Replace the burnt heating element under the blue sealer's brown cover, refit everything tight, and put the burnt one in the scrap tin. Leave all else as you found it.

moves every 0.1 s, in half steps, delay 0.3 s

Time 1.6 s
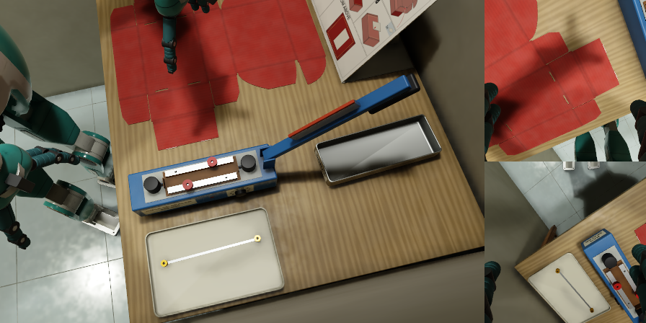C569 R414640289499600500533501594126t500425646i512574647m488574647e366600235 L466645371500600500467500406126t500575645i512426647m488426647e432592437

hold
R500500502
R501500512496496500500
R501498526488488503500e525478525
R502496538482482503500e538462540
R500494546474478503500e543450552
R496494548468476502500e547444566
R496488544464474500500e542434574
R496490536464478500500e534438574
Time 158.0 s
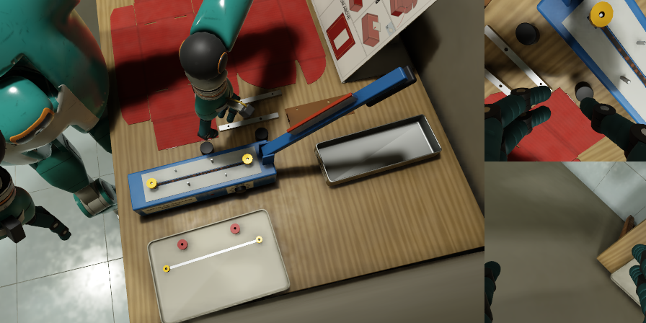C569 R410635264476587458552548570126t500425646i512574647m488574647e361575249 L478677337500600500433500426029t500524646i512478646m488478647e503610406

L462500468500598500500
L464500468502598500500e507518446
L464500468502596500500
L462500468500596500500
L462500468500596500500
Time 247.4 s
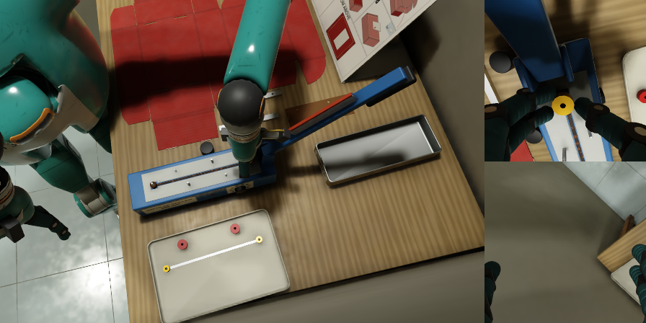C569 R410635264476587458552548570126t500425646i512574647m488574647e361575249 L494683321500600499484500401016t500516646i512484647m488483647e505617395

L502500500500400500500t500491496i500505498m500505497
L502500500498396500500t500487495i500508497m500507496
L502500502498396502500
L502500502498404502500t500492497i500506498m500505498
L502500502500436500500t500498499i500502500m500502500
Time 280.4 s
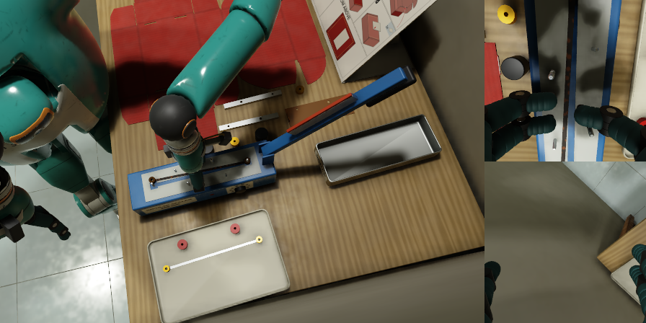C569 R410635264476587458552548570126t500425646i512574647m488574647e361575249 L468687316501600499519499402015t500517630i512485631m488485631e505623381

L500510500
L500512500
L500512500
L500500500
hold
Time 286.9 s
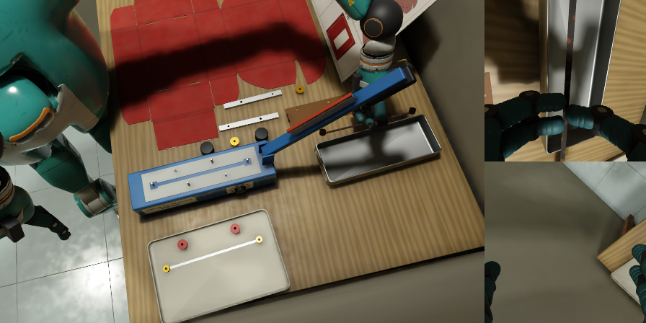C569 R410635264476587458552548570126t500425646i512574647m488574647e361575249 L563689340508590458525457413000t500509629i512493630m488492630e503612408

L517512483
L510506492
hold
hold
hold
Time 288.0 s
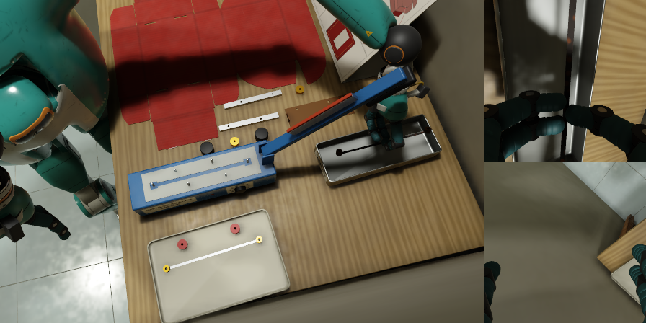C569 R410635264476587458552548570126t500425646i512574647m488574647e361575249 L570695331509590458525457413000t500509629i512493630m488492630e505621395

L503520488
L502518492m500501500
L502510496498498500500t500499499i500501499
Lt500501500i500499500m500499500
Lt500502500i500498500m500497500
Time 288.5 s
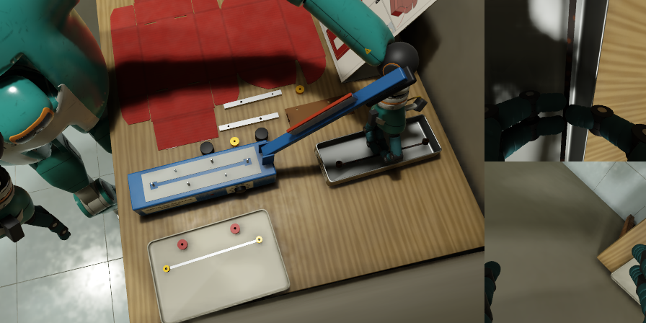C569 R410635264476587458552548570126t500425646i512574647m488574647e361575249 L570701328509590458525457413000t500509629i512493630m488492630e505625391

Lt500504500i500496500m500496500
Lt500504500i500495500m500495500
Lt500503500
Li500496500m500497500
hold
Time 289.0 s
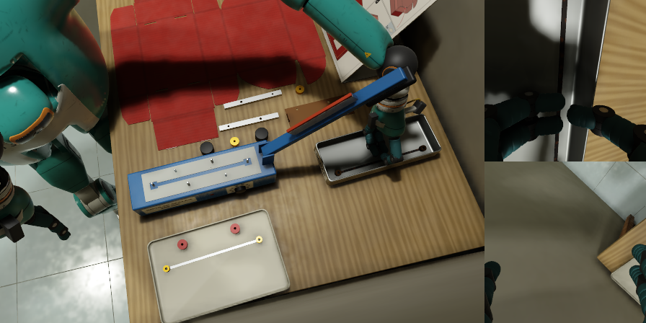C569 R410635264476587458552548570126t500425646i512574647m488574647e361575249 L570702327510590457526456414003t500511629i512491630m488490630e505626390

hold
Lm500501500
hold
Li500501500
hold
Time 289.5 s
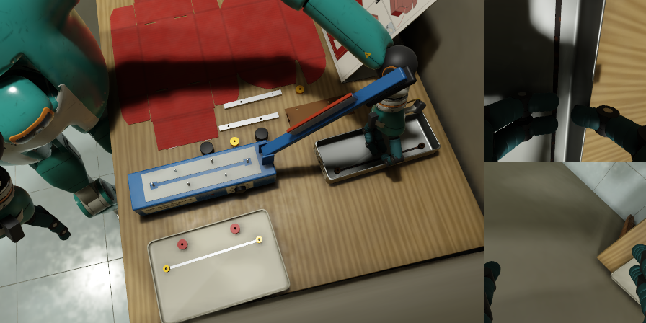C569 R410635264476587458552548570126t500425646i512574647m488574647e361575249 L570702327510590457526456414011t500514629i512486630m488486630e505626390

hold
L500494500
L500486500m500499500
L498478506
L493472516
L484464535
L475456551
L457456564
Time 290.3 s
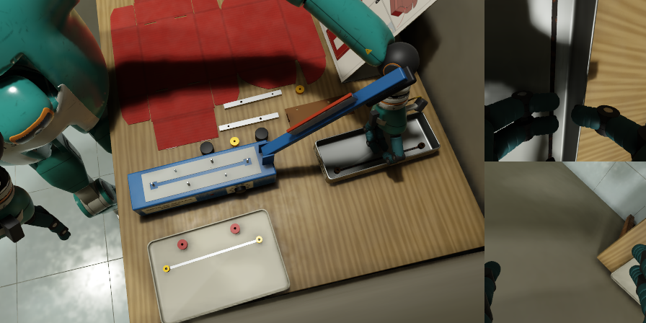C569 R410635264476587458552548570126t500425646i512574647m488574647e361575249 L570699328510590457526456414010t500514629i512487630m488487630e505624392

L439460569t500503500i500498500m500498500
L421468562502502500500
L408472547506502502500t500502500
L399480531510500503500
L395484517514500505500
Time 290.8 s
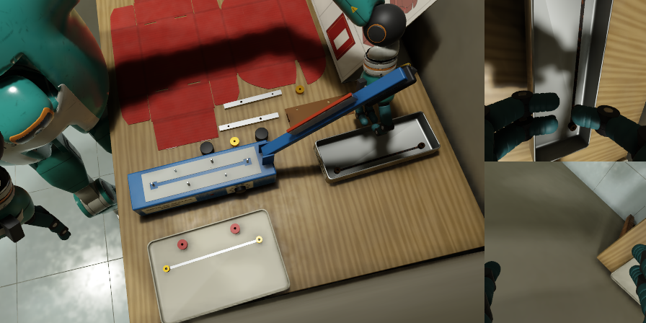C569 R410635264476587458552548570126t500425646i512574647m488574647e361575249 L561688342510590457526456414011t500515629i512487630m488486630e501610412

L390488509516500507500
L390488503516500507500
L392488497516500505500
L393490489516500505500
L393492481516500505500
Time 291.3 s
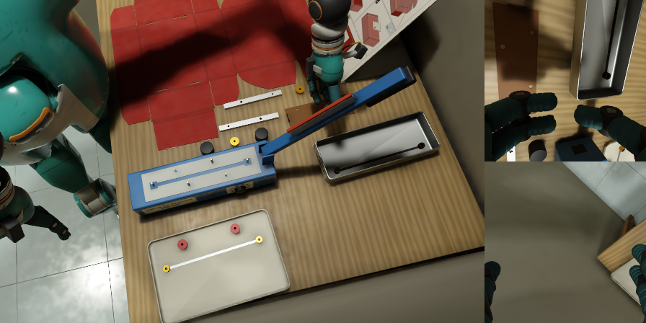C569 R410635264476587458552548570126t500425646i512574647m488574647e361575249 L534683351508594467527466410015t500517629i512485630m488485630e492591424

L395492475516500505500
L395492473516498505500
L394494471516498505500
L396494465516498505500e540552456
L402492457516498505500
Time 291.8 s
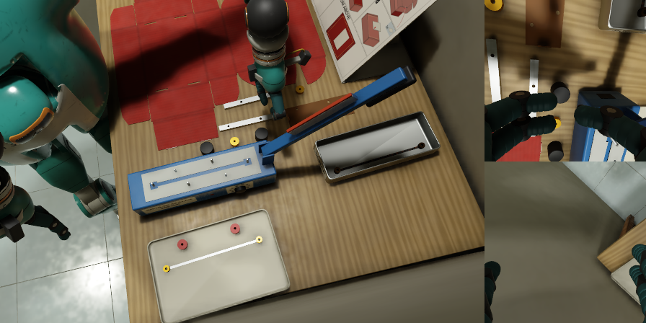C569 R410635264476587458552548570126t500425646i512574647m488574647e361575249 L505680348505598481528481406015t500517629i512485630m488485630e491588425

L409492442516500505500
L420490428512500505500e544580384
L436494417
L453494406
L473500397
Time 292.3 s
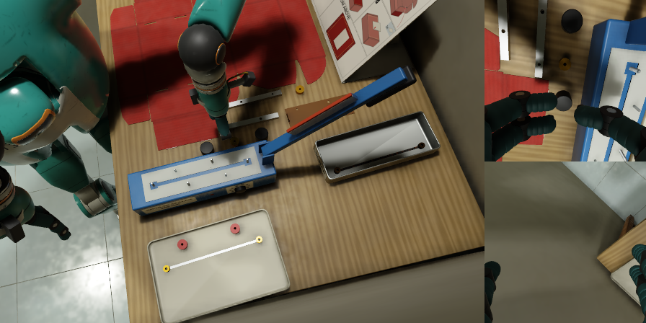C569 R410635264476587458552548570126t500425646i512574647m488574647e361576248 L478677338502600496529496405015t500517629i512485630m488485630e502604409

L495498390500500500500
L509500391
L517502393
L519508395
L521514395
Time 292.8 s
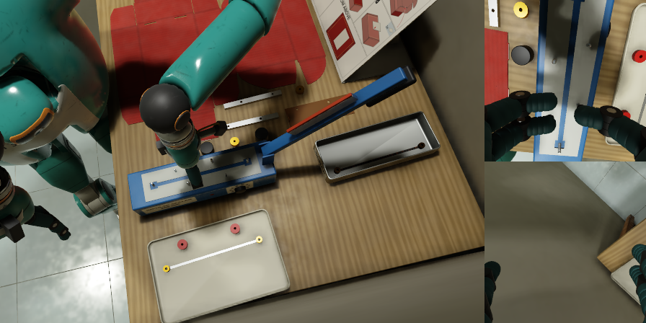C569 R410635264476587458552548570126t500425646i512574647m488574647e361575249 L467676312500600500530500405015t500517629i512485630m488485630e505619377

L521528403
L522544417
L517558439
L512566463
L507562484
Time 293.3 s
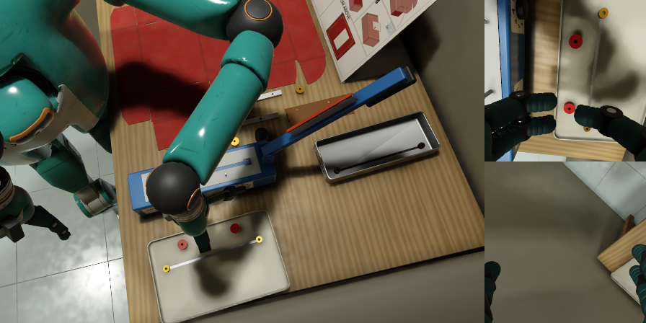C569 R410635264476587458552548570126t500425646i512574647m488574647e361575249 L472680284500600500530500404015t500517629i512485630m488485630e499624353

L504552496
L500538498
L500528500
L500514500
hold
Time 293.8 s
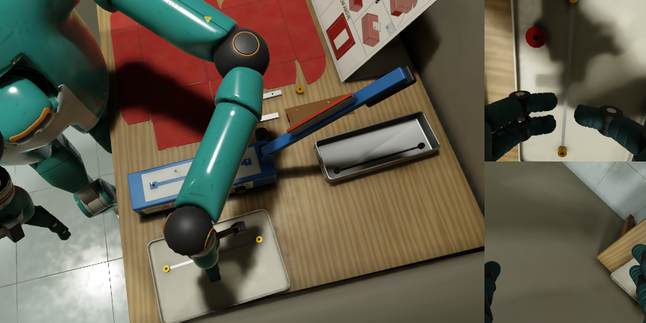C569 R410635264476587458552548570126t500425646i512574647m488574647e361575249 L474696274500600500530500404015t500517629i512485630m488485630e494632346

hold
hold
L500504500
L500510500
L500512500
L500512500
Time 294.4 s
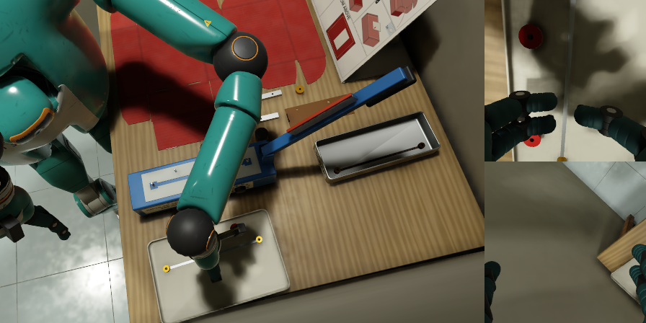C569 R410635264476587458552548570126t500425646i512574647m488574647e361575249 L474699274501600499530499404015t500517629i512485630m488485630e493633347

L500512500502500502500
L500512500
L500510498
L500512498
L500512500
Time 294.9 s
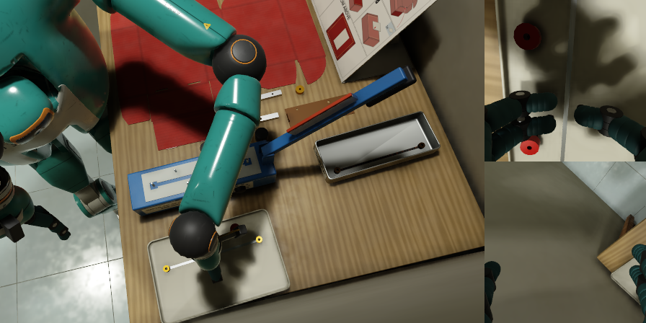C569 R410635264476587458552548570126t500425646i512574647m488574647e361575249 L474702274500600500529500404015t500517629i512485630m488485630e493635346

L500512500
L500510500
L500510500
L500512500
L500512500
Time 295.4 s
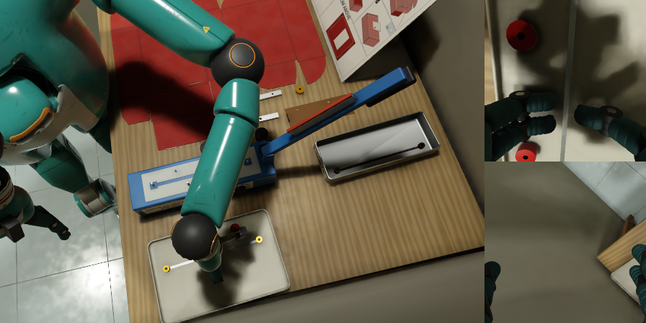C569 R410635264476587458552548570126t500425646i512574647m488574647e361575249 L474706274500600500530500404015t500517629i512485630m488485630e492636346

L500512500
L500500500m500500501
Li500499501
hold
hold
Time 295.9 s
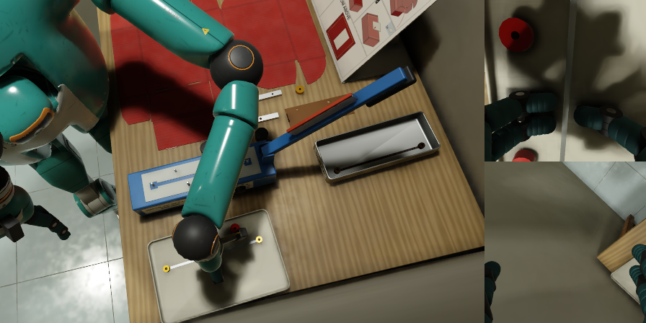C569 R410635264476587458552548570126t500425646i512574647m488574647e361575249 L474707274500600500529500404014t500516629i512485630m488485630e492637346

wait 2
L500504500
L500506500t500496500i500504500m500504500
Lt500495500i500505500m500505500
L500506500m500505500
Lt500497500i500504500m500505500
Lt500497501i500504501m500504501
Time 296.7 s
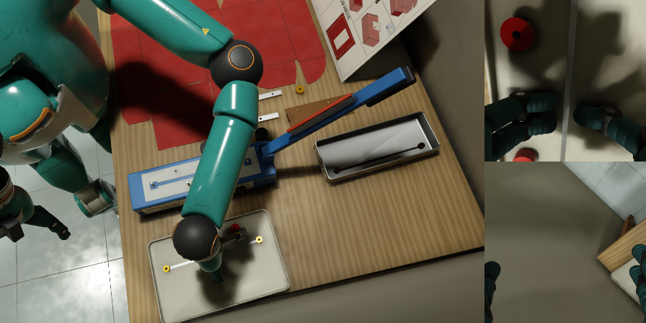C569 R410635264476587458552548570126t500425646i512574647m488574647e361575249 L474707274500600500530500404009t500514629i512487630m488487630e492637346

Li500504501m500504501
Lt500497501i500504501m500504501
Lt500496500i500504500
Lt500499499i500500499m500501499
Lt500498497i500502498m500502498
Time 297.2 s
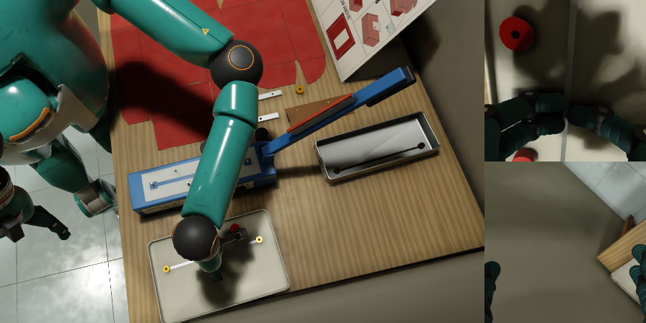C569 R410635264476587458552548570126t500425646i512574647m488574647e361575249 L474707274500600500530500404000t500510630i512493631m488493631e492637346

hold
Lt500497498m500503499
hold
hold
L500500500
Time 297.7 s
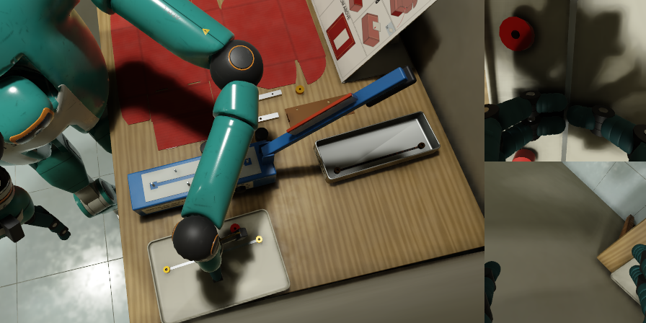C569 R410635264476587458552548570126t500425646i512574647m488574647e361575249 L474707274500600500530500404000t500510629i512493630m488493630e492637346

L500494500
L500486500
L500480500
L500478500
L500478500
L500486500
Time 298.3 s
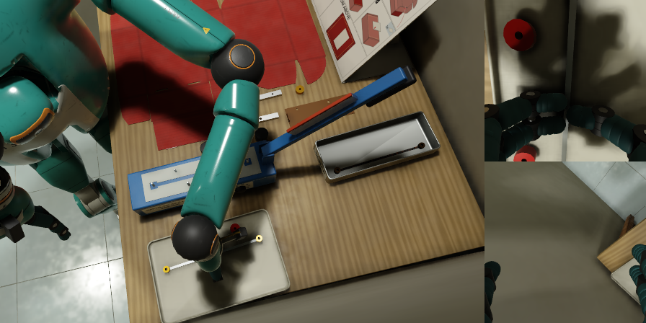C569 R410635264476587458552548570126t500425646i512574647m488574647e361575249 L474705274500600500530500404000t500510629i512493630m488493630e492636346

hold
hold
L500484500
L500464500
L500442500500502500500
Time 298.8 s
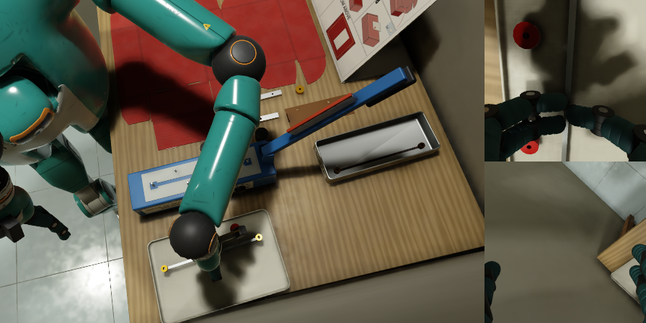C569 R410635264476587458552548570126t500425646i512574647m488574647e361575249 L474702274500600500529500404000t500510629i512493630m488493631e493634346

L498428506
L495424528500502500500
L491434555500504500500
L488462581500504500500
L485488595
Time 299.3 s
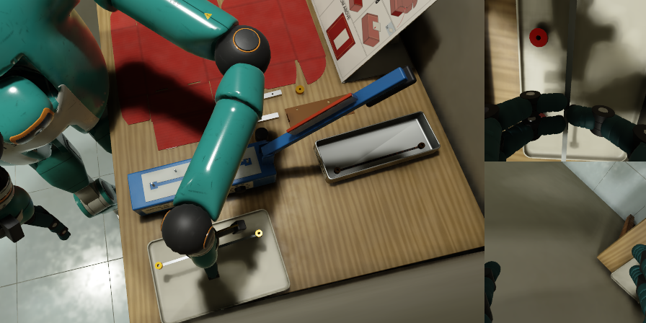C569 R410635264476587458552548570126t500425646i512574647m488574647e361575249 L474686276500600500528500404000t500510629i512493630m488493631e496627348

L485500597502502500500
L487500591502504500500
L488502579
L490504571500502502500
L491506559500502502500
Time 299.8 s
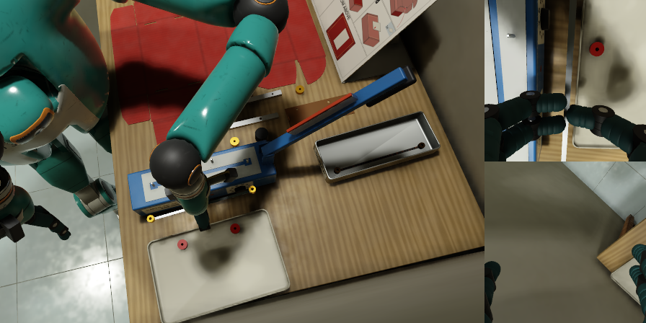C569 R410635264476587458552548570126t500425646i512574647m488574647e361575249 L471681298501600499526499403000t500510629i512493630m488493631e502624364

L492510546
L495516528502502500500
L499518512
L498512504
hold
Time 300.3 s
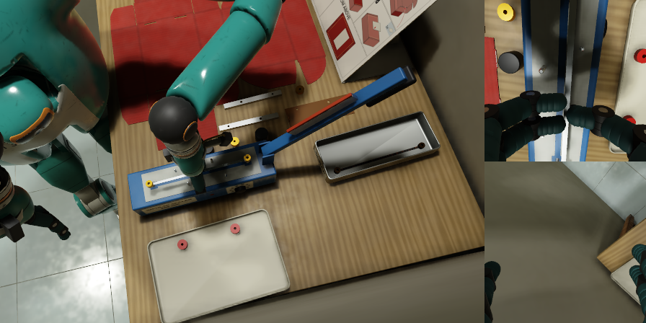C569 R410635264476587458552548570126t500425646i512574647m488574647e361575249 L468683315500600499524499403000t500510629i512493630m488493631e505622380

L500500500
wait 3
L502502500
hold
L500502500t500497499i500502500m500504498
L500504500
L500508500
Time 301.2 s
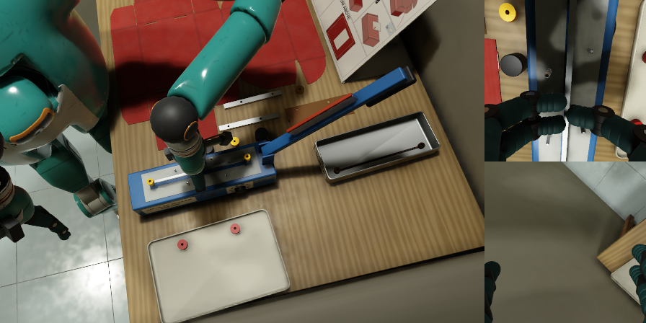C569 R410635264476587458552548570126t500425646i512574647m488574647e361575249 L468685315500600500523500403000t500510629i512493630m488493631e505623380

L500508500
L500506500
L500504500
L500506500
L500508500
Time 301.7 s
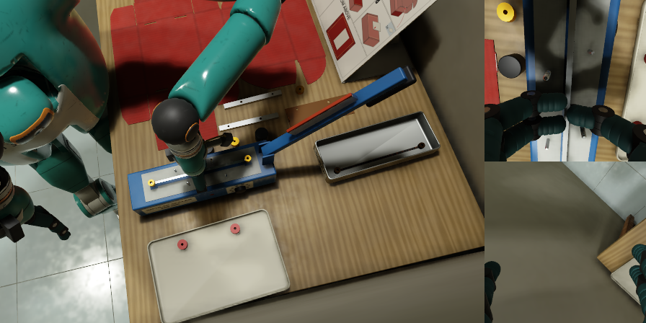C569 R410635264476587458552548570126t500425646i512574647m488574647e361575249 L468686315500600500523500403000t500510630i512494631m488494630e505624380

L500510500
L500510500
L500510500
L500510500
L500510498t500496498i500501499
